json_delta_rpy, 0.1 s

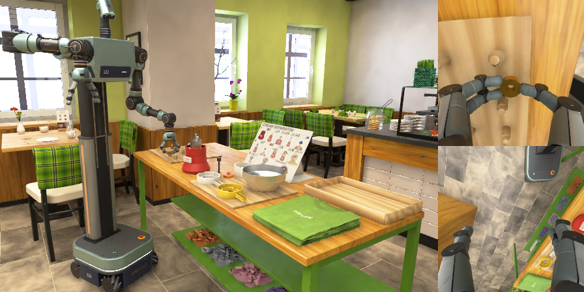R 390 -432 440, 0 0 -100, 0 100 0, 126, tips 0 -75 146, 12 74 147, -12 74 147. L 311 251 44, 0 0 -100, -55 -83 0, 24, tips 0 21 129, 12 -20 131, -12 -19 131. Base. Camera 1737 -1405 562, -52 83 -21, 85 53 0

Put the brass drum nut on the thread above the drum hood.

{"left": {"position": {"x": 20.7, "y": 5.6, "z": 11.2}, "rotation": {"roll": 0.0, "pitch": 0.0, "yaw": 5.5}, "grip": 0.07, "thumb": {"thumb_x": 0.0, "thumb_y": 1.0, "thumb_z": 0.6}, "index": {"index_x": 0.0, "index_y": -1.0, "index_z": 1.1}, "middle": {"middle_x": 0.0, "middle_y": -1.0, "middle_z": 0.3}}}
